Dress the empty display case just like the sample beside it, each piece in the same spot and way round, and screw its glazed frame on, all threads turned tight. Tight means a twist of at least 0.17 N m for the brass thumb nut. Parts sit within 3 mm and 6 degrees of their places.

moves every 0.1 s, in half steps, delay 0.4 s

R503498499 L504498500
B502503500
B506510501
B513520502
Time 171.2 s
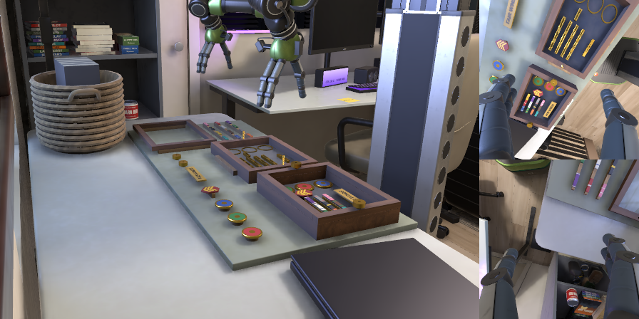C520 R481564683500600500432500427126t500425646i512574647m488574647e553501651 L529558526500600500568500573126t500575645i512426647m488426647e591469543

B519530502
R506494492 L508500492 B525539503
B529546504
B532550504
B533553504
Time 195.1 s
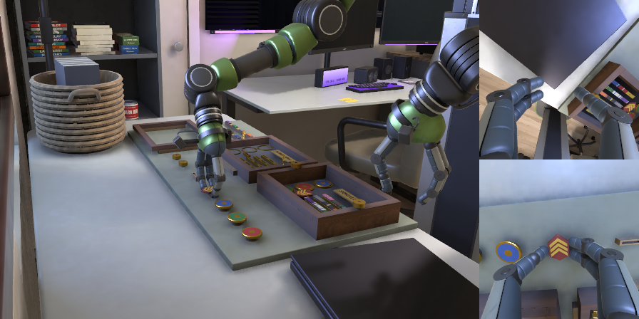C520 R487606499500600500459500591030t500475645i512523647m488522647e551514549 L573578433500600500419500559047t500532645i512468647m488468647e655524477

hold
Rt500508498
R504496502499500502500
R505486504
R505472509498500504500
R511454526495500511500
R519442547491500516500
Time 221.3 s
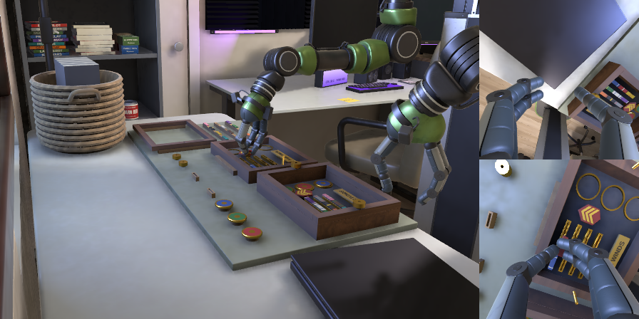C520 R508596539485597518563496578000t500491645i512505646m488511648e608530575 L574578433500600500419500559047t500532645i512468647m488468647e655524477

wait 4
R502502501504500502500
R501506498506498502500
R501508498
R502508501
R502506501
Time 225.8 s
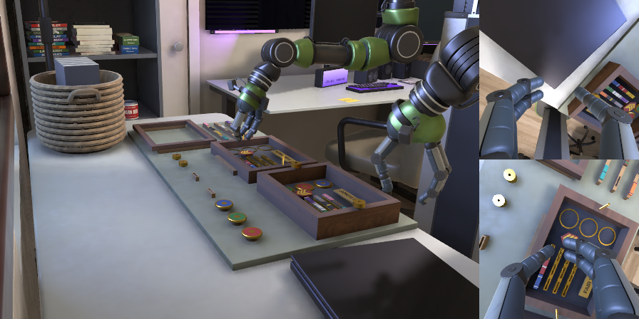C520 R503589558480592533560486578013t500484646i512515646m488515646e609530574 L574578433500600500419500559047t500532645i512468647m488468647e655524477

R461500635520498504500
R462502634522498505500
R466516622522496505500
R470532609522496505500
R479546582520498504500
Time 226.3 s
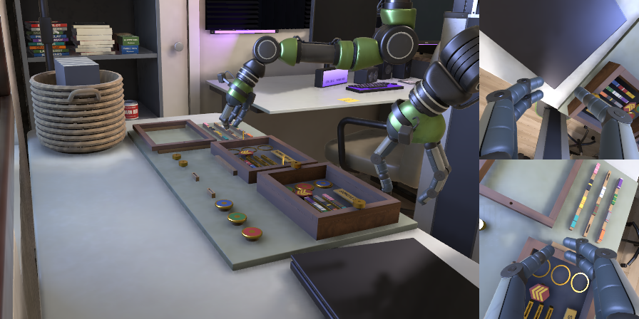C520 R494589586476586545559476577013t500484646i512515646m488515646e603530571 L574578433500600500419500559047t500532645i512468647m488468647e655524477

R485552557516498504500
R492546529
R498536514506500502500
R502520505
hold
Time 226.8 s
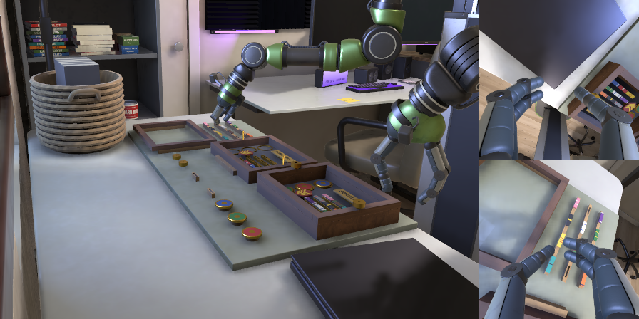C520 R487595610473578557558466574013t500484646i512515646m488515646e595530572 L573578433500600500419500559047t500532645i512468647m488468647e655524477

hold
hold
hold
hold
hold
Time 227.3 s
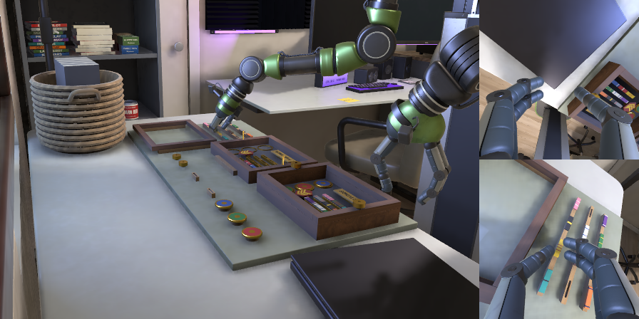C520 R486601613472575559559465573013t500484646i512515646m488515646e594530573 L573578433500600500419500559047t500532645i512468647m488468647e655524477

R502512501
R502522501
R502526501
R502522501
R503514499
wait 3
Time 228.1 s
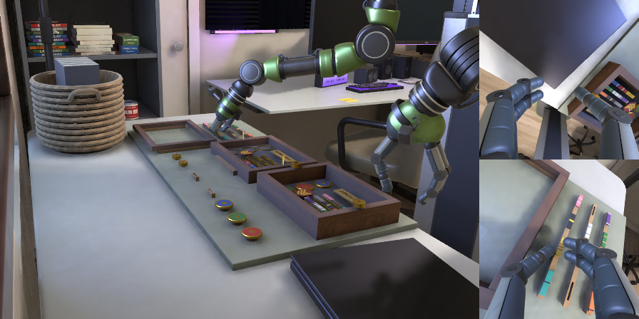C520 R486604613472575559559465573013t500484646i512515646m488515646e593530573 L574578433500600500419500559047t500532645i512468647m488468647e655524477

Rt500506500i500496500m500495500
hold
Rt500506499i500495500
Rt500506500i500495500m500498500
Rt500501500i500495500m500500499
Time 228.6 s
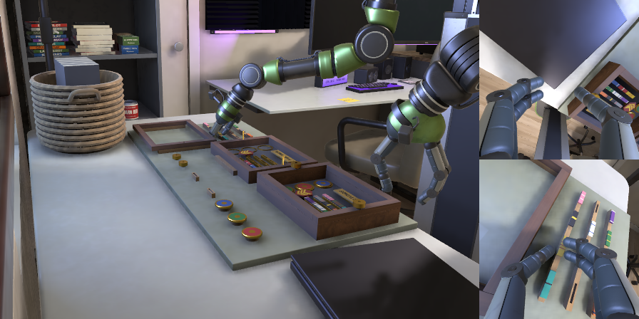C520 R486606612472575559559465573012t500485646i512514646m488514646e592530573 L574578433500600500419500559047t500532645i512468647m488468647e655524477

Ri500495500
Rt500503499i500499500m500498500
Rt500507497i500498499m500495499
Ri500499499
Rt500505498
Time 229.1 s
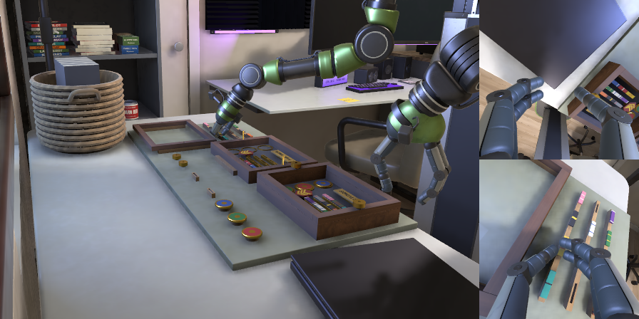C520 R486606612472575559559465573003t500490646i512508647m488512647e592530573 L573578433500600500419500559047t500532645i512468647m488468647e655524477

hold
hold
R503486499498500499500
R504470495
R505448487493500497500
R509432473488502497500
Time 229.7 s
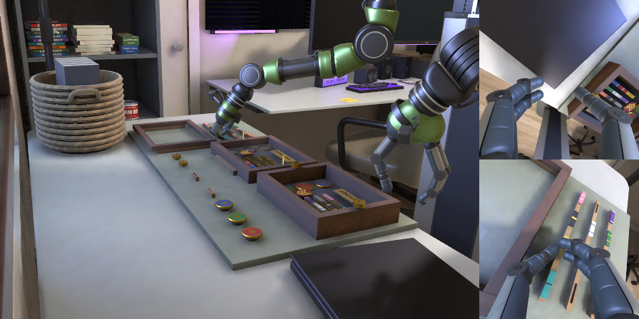C520 R486606612472575559559465573001t500492646i512508646m488512647e593530573 L573578433500600500419500559047t500532645i512468647m488468647e655524477

R514424450482504497500
R523426425478504495500
R530448402476504494500
R534470388476504494500
R537488381476504494500
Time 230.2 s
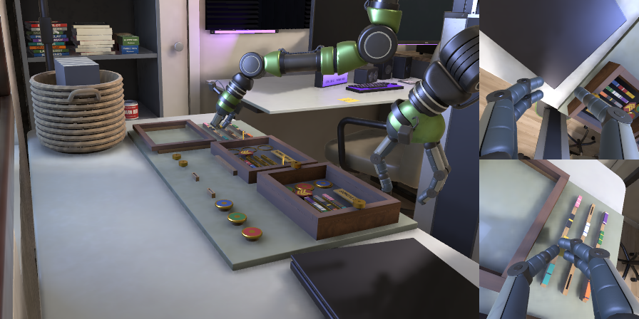C520 R487597609473579556559467574000t500492645i512507646m488512647e595530573 L573578433500600500419500559047t500532645i512468647m488468647e655524477

R536496378476504494500
R536498378478504495500m500494498
R536498378478504495500i500498499
R536498376477504497500
R536500378476504496500
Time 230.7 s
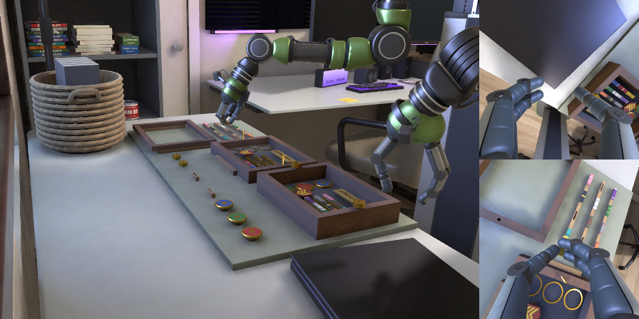C520 R494589585478588541560479577000t500492645i512507646m488512647e603530571 L574578433500600500419500559047t500532645i512468647m488468647e655524477

R532508386476502496500
R532520398476502494500
R524532421478502495500
R518536447483502495500
R510534470488502497500t500503499i500501500
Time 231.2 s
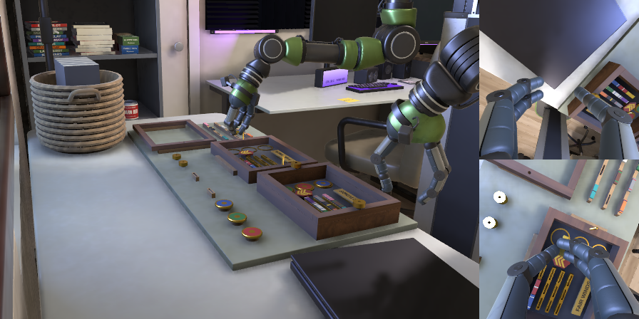C520 R501590561482594529562488578000t500492645i512505645m488512647e607530573 L574578433500600500419500559047t500532645i512468647m488468647e655524477

R506528485
R504518495
hold
R502502501
hold
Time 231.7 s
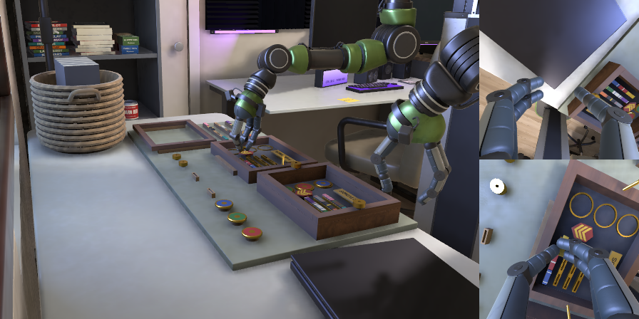C520 R505596547485597517563496578000t500492646i512505645m488512647e607530574 L574578433500600500419500559047t500532645i512468647m488468647e655524477

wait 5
R502502501
R502506501499502502500
R501510503
R501510503
hold
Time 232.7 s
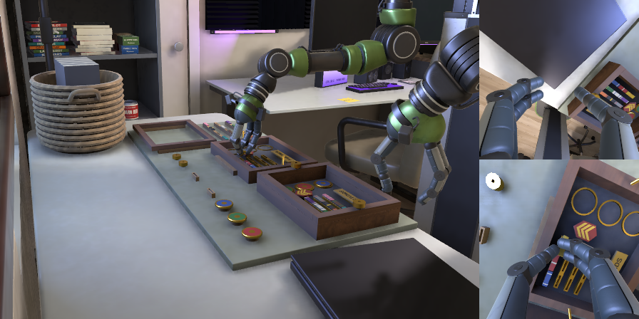C520 R505598547485598517563496578000t500492646i512506645m488512647e607530574 L574578433500600500419500559047t500532645i512468647m488468647e655524477

hold
hold
hold
hold
hold
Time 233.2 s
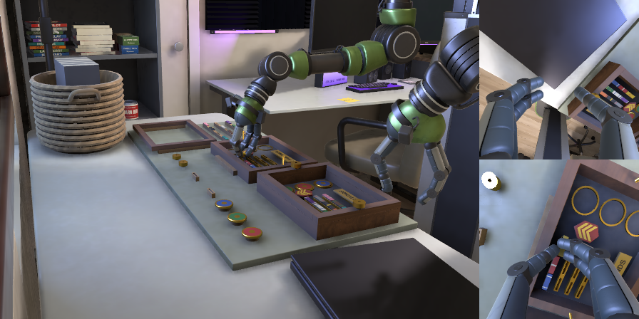C520 R505600547485597516563497577000t500492646i512506645m488512647e607530574 L574578433500600500419500559047t500532645i512468647m488468647e655524477

Rt500502499m500497499
R504498502t500501500m500499500
Rt500498500i500502500m500502500
R506498502t500497500i500503500m500503500
Rt500496500i500505500m500504500
Rt500494500i500505501m500504500
Ri500505501m500501500
Rm500499499
Rt500497500i500503501m500498499
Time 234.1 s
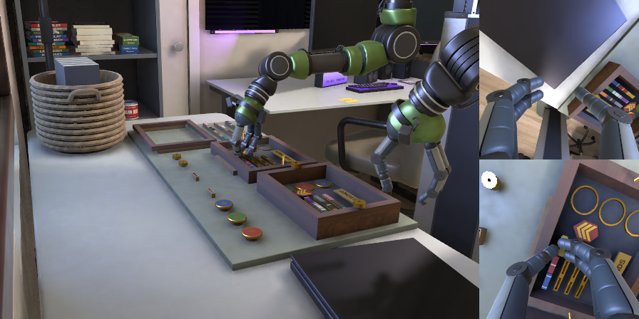C520 R505600547485597516563497577004t500490646i512508645m488514647e607530574 L574578433500600500419500559047t500532645i512468647m488468647e655524477

Rt500497500
R500498500
hold
Rt500497501
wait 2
Rt500496501
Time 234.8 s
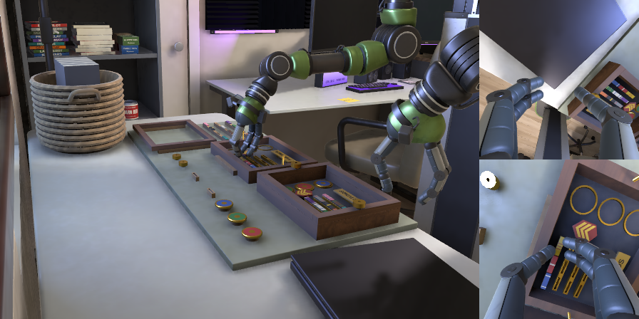C520 R505600547485597516564497577012t500485645i512514647m488515647e607530574 L574578433500600500419500559047t500532645i512468647m488468647e655524477

hold
hold
Rt500496502
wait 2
R502488501
R500474504502500501500
R500456522510498502500t500496501
R499448543516496502500t500501500
R498452577522496505500t500502499
R497466605522496505500t500503499
R495482626522496505500
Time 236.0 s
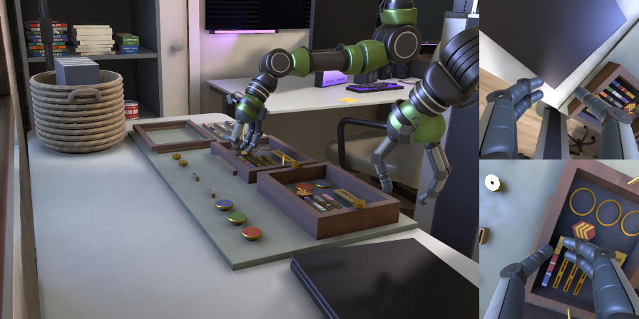C520 R505597547484597517563497577016t500482647i512514647m488515647e607530574 L574578433500600500419500559047t500532645i512468647m488468647e655524477

R496492635520498504500
R494498638520498504500
R494498638520498504500
R494500638520496504500
R494500638518496503500
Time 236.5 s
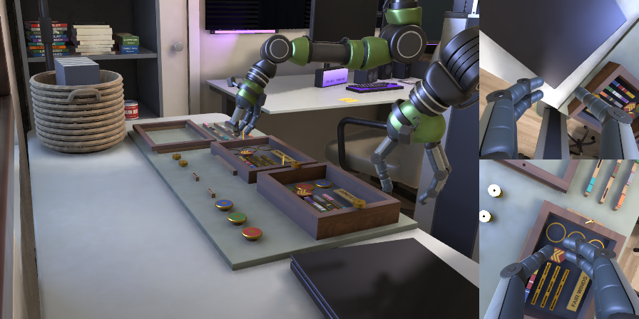C520 R504590566481593530561487578014t500484646i512514647m488515647e611530573 L574578433500600500419500559047t500532645i512468647m488468647e655524477

R494500638518496503500
R494500638518498503500
R494500638520498504500
R492502638520498504500
R495518626520496504500
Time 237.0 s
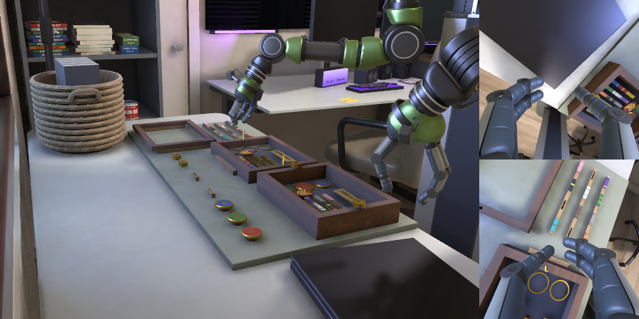C520 R502590596477588542560479577013t500484646i512514647m488515647e610530570 L574578433500600500419500559047t500532645i512468647m488468647e655524477

R495534611520496504500
R498548582518498503500
R500550556516498502500
R502544531
R502534516506500502500
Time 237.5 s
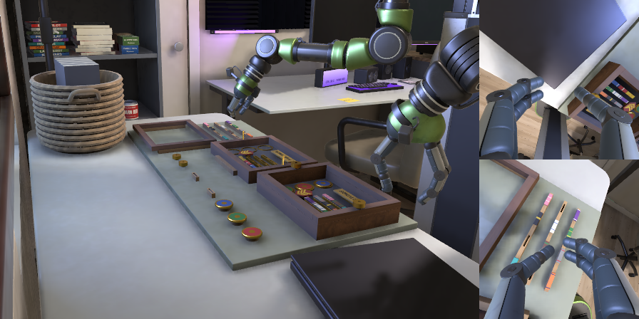C520 R500592627474580553559469575013t500484646i512514647m488515647e601530570 L574578433500600500419500559047t500532645i512468647m488468647e655524477

R502520505
hold
hold
R503500499
hold
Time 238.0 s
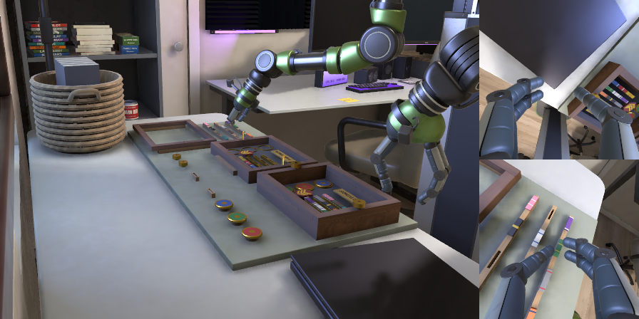C520 R500601634472576559559465573013t500484646i512514647m488515647e598531572 L573578433500600500419500559047t500532645i512468647m488468647e655524477

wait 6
R502498501
hold
hold
R502508501
R502518501
R502524501
R502520501
R502512501
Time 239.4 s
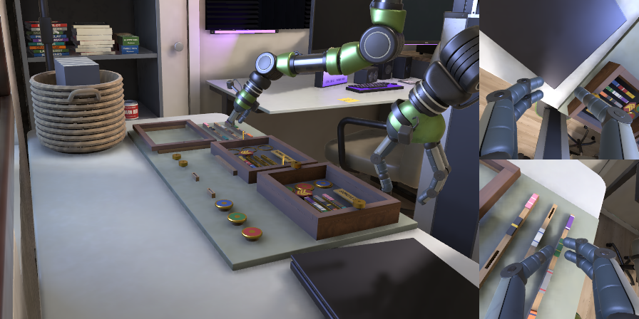C520 R500602634472576559559465573013t500484646i512514647m488515647e598531572 L573578433500600500419500559047t500532645i512468647m488468647e655524477

hold
hold
hold
Rt500506500i500495500m500495500
hold
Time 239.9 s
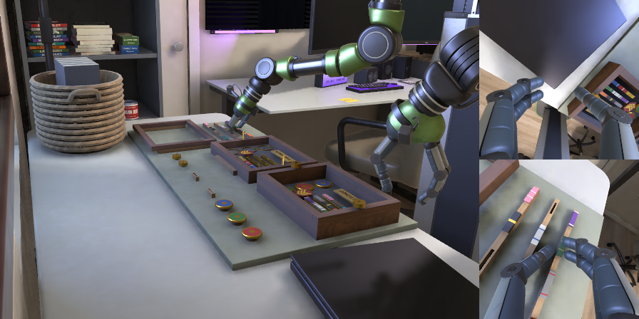C520 R500606634472576559559465573013t500484646i512514647m488515647e597530573 L573578433500600500419500559047t500532645i512468647m488468647e655524477

Rt500506500i500495500m500495500
Rt500506500i500495500m500495500
Rt500501500i500495500m500499500
Rt500503499i500499499m500498499
Rt500505497i500497498m500495498
Ri500500499m500496498
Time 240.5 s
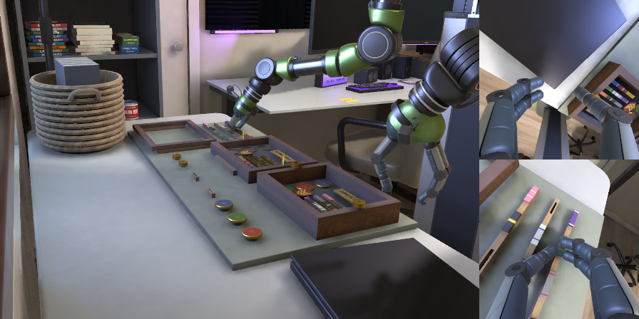C520 R500606634472576559559465573003t500490646i512509647m488511647e597530573 L573578433500600500419500559047t500532645i512468647m488468647e655524477

Rt500505498i500499500m500495498
hold
hold
R503484499
R502468494498500499500
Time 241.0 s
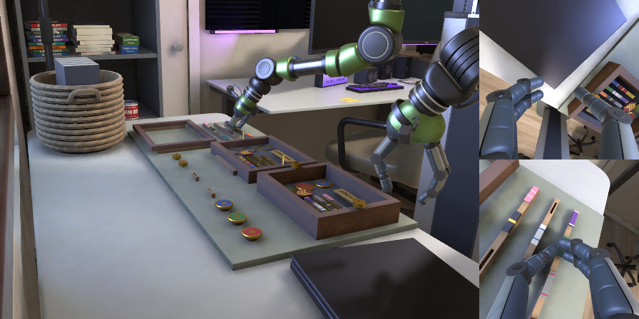C520 R500606634472576559559465573001t500491645i512507646m488511647e597530573 L573578433500600500419500559047t500532645i512468647m488468647e655524477

R504440480494500498500
R509422463489502495500
R513420432484502496500
R520434404483504495500
R524458380484502496500i500499499m500494498
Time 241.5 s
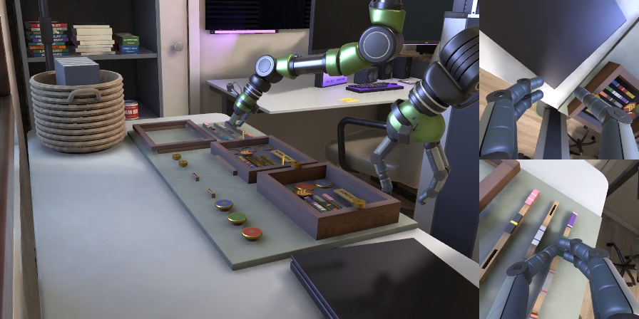C520 R500601633472576558559465573000t500491646i512506646m488511647e598531572 L573578433500600500419500559047t500532645i512468647m488468647e655524477

R525480367486502496500i500498499
R527492362486502496500
R525498361486502496500m500493498
R527498362486502496500
R525498361488502497500
